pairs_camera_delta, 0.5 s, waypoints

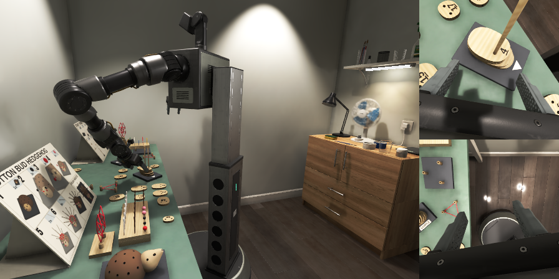R -271 -203 1624, -15 90 42, 85 -10 51, 72. L -383 157 1169, 24 61 76, 92 9 -37, 91. Base. Camera 480, 2 -98 -22

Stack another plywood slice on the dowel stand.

R: position x=+1 y=-1 z=-1 rotation rx=+0.1 ry=+0.0 rz=+0.1 | L: position x=+31 y=+36 z=-103 rotation rx=+4.2 ry=-34.9 rz=-7.9 | base forward=+0 left=+0 turn_left=+0.0
